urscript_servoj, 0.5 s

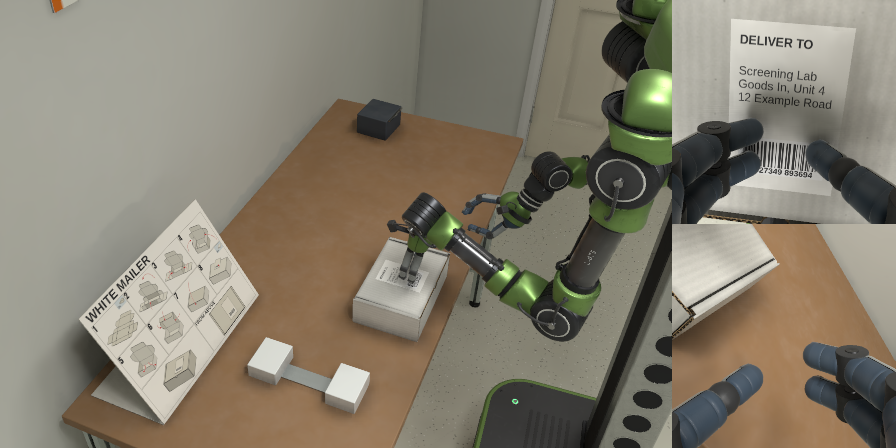R joints -32 -38 140 4 -72 53, 366 -116 937, 86 -3 -50, 42 -52 74, 25, tips 0 -22 145, 12 20 146, -12 20 146. L joints -15 1 111 34 -95 107, 471 64 881, 15 6 -99, -5 -100 -7, 26, tips 0 22 145, 12 -21 146, -12 -22 147. Torso joints 646. Base. Camera 213 1309 2063, 26 -73 -63, -94 -34 0
servoj([-0.5514, -0.6611, 2.4397, 0.0655, -1.2528, 0.9322]) # right
rq_move(205) # right
set_thumb([0.000, -0.022, 0.145]) # right
set_index([0.012, 0.020, 0.146]) # right
set_middle([-0.012, 0.020, 0.146]) # right
servoj([-0.2673, 0.0139, 1.9435, 0.5893, -1.6576, 1.8707]) # left
rq_move(201) # left
set_thumb([0.000, 0.022, 0.145]) # left
set_index([0.012, -0.021, 0.146]) # left
set_middle([-0.012, -0.022, 0.147]) # left
set_torso([0.646])
set_base([0.000, 0.000, 0.0000])

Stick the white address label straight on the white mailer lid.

servoj([-0.3186, -0.7530, 2.4813, 0.2214, -1.1850, 0.7627]) # right
rq_move(204) # right
servoj([-0.2810, -0.0484, 1.9810, 0.5817, -1.6326, 1.8665]) # left
set_middle([-0.012, -0.021, 0.147]) # left
set_base([0.000, 0.000, -0.0002])
